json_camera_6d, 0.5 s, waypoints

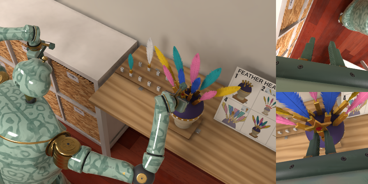R 187 33 1583, 41 -6 91, 83 45 -34, 13. L -499 -146 1863, 0 62 79, -30 75 -59, 34. Base. Camera 1546, 0 -61 -79
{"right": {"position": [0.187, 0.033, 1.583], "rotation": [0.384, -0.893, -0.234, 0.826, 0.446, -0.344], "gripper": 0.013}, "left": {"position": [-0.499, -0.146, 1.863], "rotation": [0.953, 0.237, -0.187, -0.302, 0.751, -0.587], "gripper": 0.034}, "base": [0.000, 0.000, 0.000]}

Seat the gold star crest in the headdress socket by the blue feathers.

{"right": {"position": [0.188, 0.050, 1.605], "rotation": [0.384, -0.893, -0.236, 0.826, 0.446, -0.345], "gripper": 0.000}, "left": {"position": [-0.499, -0.145, 1.863], "rotation": [0.953, 0.237, -0.187, -0.302, 0.751, -0.587], "gripper": 0.034}, "base": [0.000, 0.000, 0.000]}
